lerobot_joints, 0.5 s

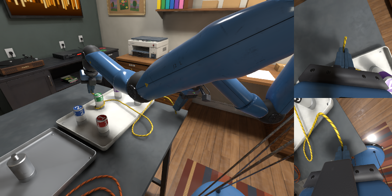R joints -39 2 127 0 -106 44, 395 41 862, 30 25 -92, -3 -96 -27, 5. L joints 7 47 58 0 -80 161, 775 306 880, 42 6 -91, -18 -97 -14, 5. Torso joints 592. Base. Camera 55 482 1223, 68 -53 -50, -61 -79 0
{"right_j1.pos": -39.1, "right_j2.pos": 1.8, "right_j3.pos": 127.2, "right_j4.pos": 0.2, "right_j5.pos": -105.9, "right_j6.pos": 43.5, "right_grip.pos": 5, "left_j1.pos": 7.3, "left_j2.pos": 47.0, "left_j3.pos": 57.8, "left_j4.pos": -0.2, "left_j5.pos": -80.0, "left_j6.pos": 160.6, "left_grip.pos": 5, "t1.pos": 591.8, "forward.pos": 0.0, "left.pos": 0.0, "turn_left.pos": 0.0}

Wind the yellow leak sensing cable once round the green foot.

{"right_j1.pos": -39.0, "right_j2.pos": 0.7, "right_j3.pos": 125.8, "right_j4.pos": 0.2, "right_j5.pos": -103.4, "right_j6.pos": 43.5, "right_grip.pos": 0, "left_j1.pos": 9.5, "left_j2.pos": 56.1, "left_j3.pos": 33.7, "left_j4.pos": -0.5, "left_j5.pos": -52.3, "left_j6.pos": 163.2, "left_grip.pos": 0, "t1.pos": 591.8, "forward.pos": 0.0, "left.pos": 0.2, "turn_left.pos": 0.0}
